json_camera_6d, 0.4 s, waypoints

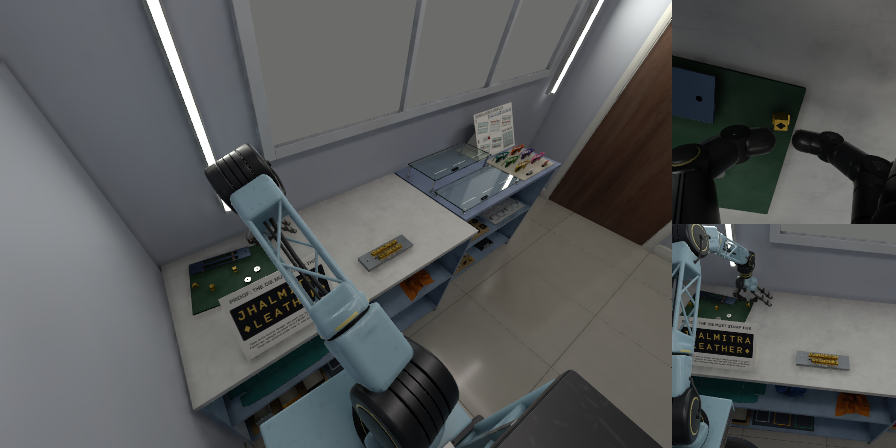R -309 75 1195, 1 73 69, 81 -41 42, 15, tips 0 -20 158, 30 125 157, 0 18 160, -30 125 157. Base. Camera 1730, 0 -72 -69
{"arm": {"position": [-0.309, 0.075, 1.195], "rotation": [-0.585, -0.554, 0.592, 0.811, -0.407, 0.420], "gripper": 0.015, "thumb": [0.000, -0.020, 0.158], "index": [0.030, 0.125, 0.157], "middle": [0.000, 0.018, 0.160], "ring": [-0.030, 0.125, 0.157]}, "base": [0.000, 0.000, 0.000]}

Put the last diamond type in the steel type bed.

{"arm": {"position": [-0.310, 0.091, 1.210], "rotation": [-0.578, -0.563, 0.591, 0.816, -0.401, 0.416], "gripper": 0.015, "thumb": [0.000, -0.020, 0.158], "index": [0.030, 0.125, 0.157], "middle": [0.000, 0.018, 0.160], "ring": [-0.030, 0.124, 0.157]}, "base": [0.000, 0.000, 0.000]}
